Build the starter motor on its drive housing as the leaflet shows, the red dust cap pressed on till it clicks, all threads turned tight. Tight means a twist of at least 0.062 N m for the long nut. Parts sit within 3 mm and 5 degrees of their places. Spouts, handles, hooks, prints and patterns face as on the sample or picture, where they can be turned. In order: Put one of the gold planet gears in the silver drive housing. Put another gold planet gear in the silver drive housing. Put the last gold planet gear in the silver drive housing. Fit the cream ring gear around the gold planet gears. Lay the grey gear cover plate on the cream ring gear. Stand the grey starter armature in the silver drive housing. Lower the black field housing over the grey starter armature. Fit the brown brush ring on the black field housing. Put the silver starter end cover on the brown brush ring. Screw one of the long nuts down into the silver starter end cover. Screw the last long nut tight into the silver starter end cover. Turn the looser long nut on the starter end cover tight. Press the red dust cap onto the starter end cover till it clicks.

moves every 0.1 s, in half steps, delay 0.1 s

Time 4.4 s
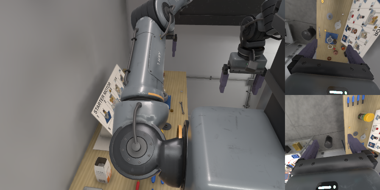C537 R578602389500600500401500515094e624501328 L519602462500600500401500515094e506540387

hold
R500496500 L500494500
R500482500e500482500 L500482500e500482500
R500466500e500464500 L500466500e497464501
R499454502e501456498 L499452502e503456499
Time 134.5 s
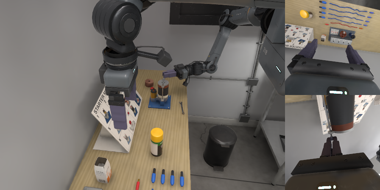C537 R526654504404500471529500404008e621588542 L488581342500600500483500401094e552506305

hold
hold
R500502500
R500506500
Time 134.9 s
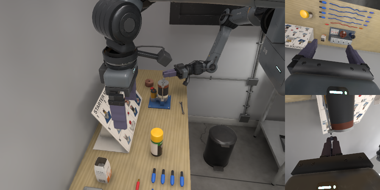C537 R526653504404500471529500404008e621588542 L488581342500600500483500401094e552506305

R500510500
R500512500
R500512500
R500512500
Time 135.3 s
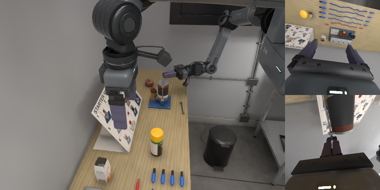C537 R526655504404499471529500404008e620589541 L488581342500600500483500401094e552506305

R500514500
hold
R500514500501502496500
hold
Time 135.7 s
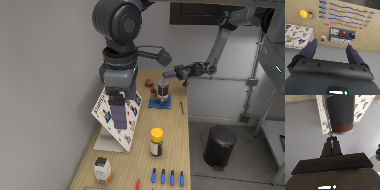C537 R526655504404498471529500404008e620590541 L488581342500600500483500401094e552506304

R498512499
R498508499
R498492499
R497486501
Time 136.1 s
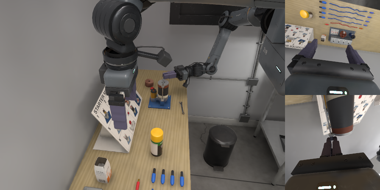C537 R526656504404500472528500404008e620590541 L488581342500600500483500401094e552506305

R497480501
hold
hold
R501498498
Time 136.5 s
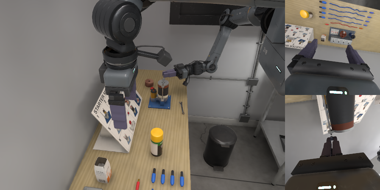C537 R525653504404500472528500404008e621588542 L488581342500600500483500401094e552506305

hold
hold
R500502500
R500506500
R500510500
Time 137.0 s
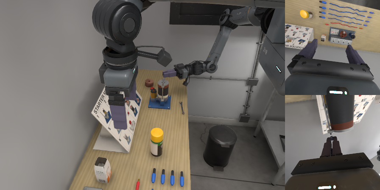C537 R525653503404500472528500404008e621588542 L488581342500600500483500401094e552506305

R500512500
R500512500
R498514499
hold
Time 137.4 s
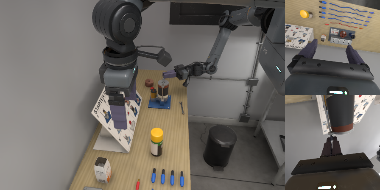C537 R526655504404499472528500404008e620590541 L488581342500600500483500401094e552506305

hold
R498506499501500498510
R498506499501500498505
hold
hold
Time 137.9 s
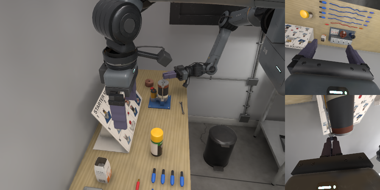C537 R526656503404499472528500404008e620590541 L488581342500600500483500401094e552506305

hold
hold
R499498502
R500496507
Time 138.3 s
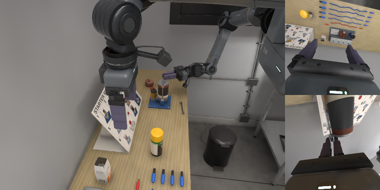C537 R525657503404500472528500404013e620591540 L488581342500600500483500401094e552506305

R498494511
R488496504
R476496500
R466496496e479504495
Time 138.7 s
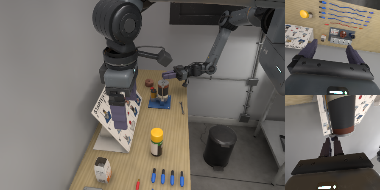C537 R524656504404500471529500404014e620590541 L488581342500600500483500401094e552506304

R467496495
R481496489
R496496485
R511498491
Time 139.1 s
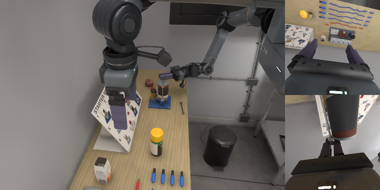C537 R520656502404500472528500404014e617591540 L488581342500600500483500401094e552506305

R525500495
R533502498
R529502503
R518504510
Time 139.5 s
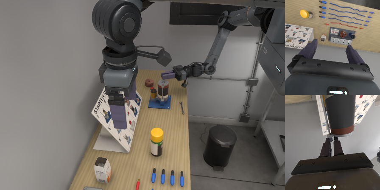C537 R524655502404500472528501404013e619590541 L488581342500600500483500401094e552506305

R504504515
R486500510
R474498499
R468498497
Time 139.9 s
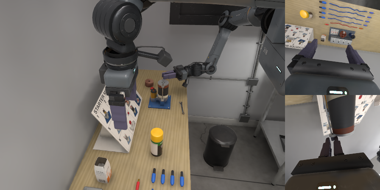C537 R523656503404500471529500404014e619590541 L488581342500600500483500401094e552506304

R469498496
R481498489
R496496485
R511498491
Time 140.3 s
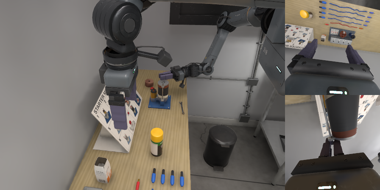C537 R520656502404500472528500404013e618591540 L488581342500600500483500401094e552506305

R525500495
R532502500e507492505
R531502504
R518502510
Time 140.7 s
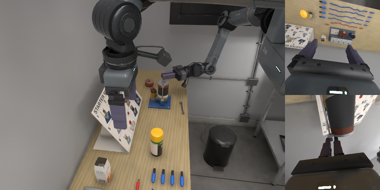C537 R525655503404500472528500404013e619590541 L488581342500600500483500401094e552506305

R501502516
R486500510
R474500499
R466498496
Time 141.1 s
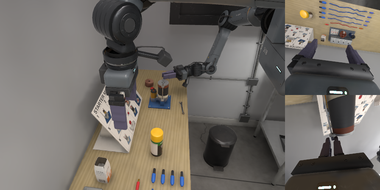C537 R524656504404500471529500404014e620590541 L488581342500600500483500401094e552506304

R469498496
R482498490
R496496485
R510498490
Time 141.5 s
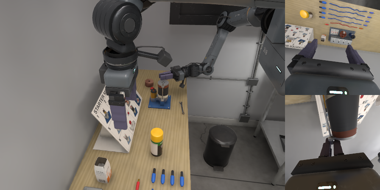C537 R520656502404500472528500404014e617591540 L488581342500600500483500401094e552506305

R522500496
R529502500
R531502504
R519502511
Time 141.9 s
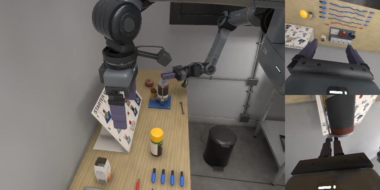C537 R524655502404500472528500404014e619590541 L488581342500600500483500401094e552506305

R504502515
R483500510
R474500499
R466498496
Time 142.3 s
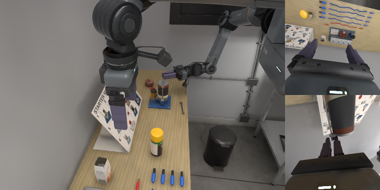C537 R524656504404500471529500404014e620590541 L488581342500600500483500401094e552506304

R469496496
R482498490
R496498485e489502498
R510498490
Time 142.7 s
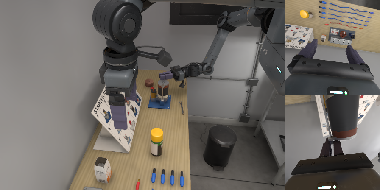C537 R520656502404500472528500404014e617591540 L488581342500600500483500401094e552506305

R522498496
R532502500
R531502504
R518504510
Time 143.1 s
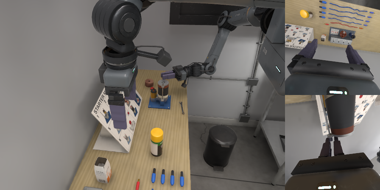C537 R524655502404500472528501404013e619590541 L488581342500600500483500401094e552506305

R501502516
R485500511
R474500499
R466498496
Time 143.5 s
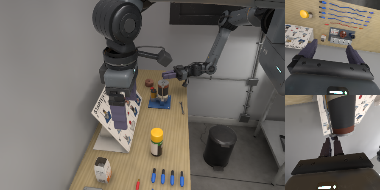C537 R523656503404500471529500404014e619590541 L488581342500600500483500401094e553506304

R469496496
R482496490
R496496485
R510498490
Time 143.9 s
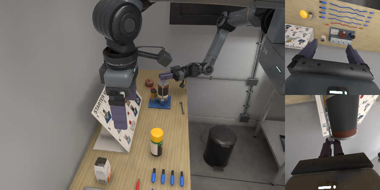C537 R520656502404500472528500404013e618591540 L488581342500600500483500401094e552506305

R522500496
R529502500
R531502504
R519502511
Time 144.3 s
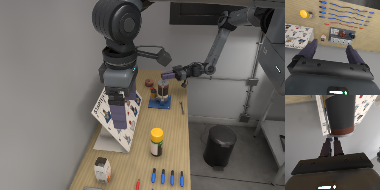C537 R525655503404500472528500404013e620590541 L488581342500600500483500401094e552506305

R503502514
R484500509e487498498
R474500499
R468498497
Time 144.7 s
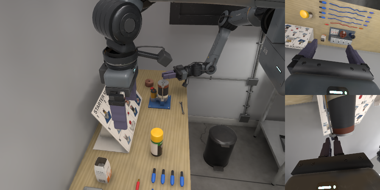C537 R524656504404500471529500404014e620590541 L488581342500600500483500401094e552506304

R467496495
R481496489
R496496485
R511498491
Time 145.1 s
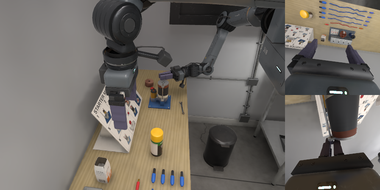C537 R520656502404500472528500404014e617591540 L488581342500600500483500401094e552506305

R525502495
R532502500
R531502504
R519502511
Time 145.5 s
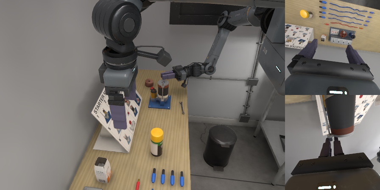C537 R524655502404500472528500404014e619590540 L488581342500600500483500401094e552506305

R504504515
R486500510
R474500499
R468498497
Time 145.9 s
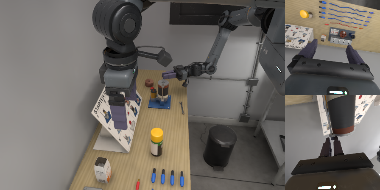C537 R524656504404500471529500404014e620590541 L488581342500600500483500401094e552506304

R468496497
R477496499
hold
hold
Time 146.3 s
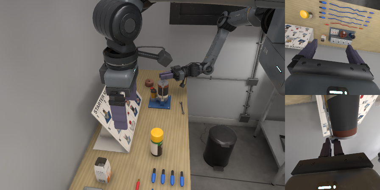C537 R521656503404501471529500404014e618591540 L488581342500600500483500401094e552506305

R491496492
R494496484
R505496486
R522500496
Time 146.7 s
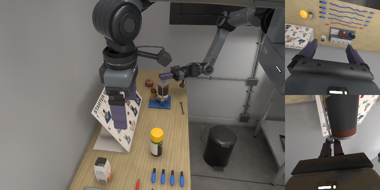C537 R520656502404500472528500404014e618591540 L488581342500600500483500401094e552506305

R533504498
R531504504
R523504513e505492503
R508502517
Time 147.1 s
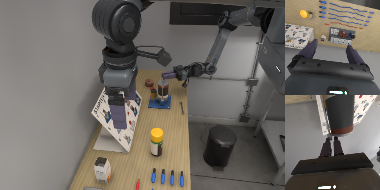C537 R525656503404500472528500404013e620590541 L488581342500600500483500401094e552506304

R485498511
R474500499
R466498496
R467498495
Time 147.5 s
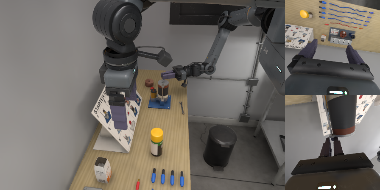C537 R523656503404500471529500404014e619590540 L488581342500600500483500401094e552506304

R481496489
R494496484
R505496486
R522500496
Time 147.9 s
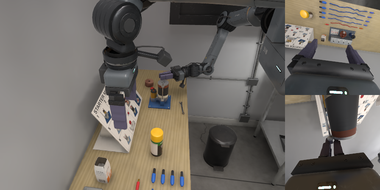C537 R520656502404500472528500404014e617591540 L488581342500600500483500401094e552506304

R532502500
R531502504
R520502506
R508504506
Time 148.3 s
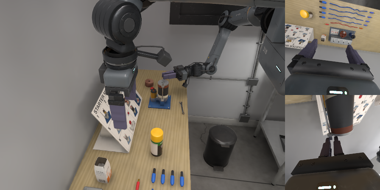C537 R525655503404500472528500404013e620590541 L488581342500600500483500401094e552506304

R501502506
hold
hold
hold
R500500500501500496507
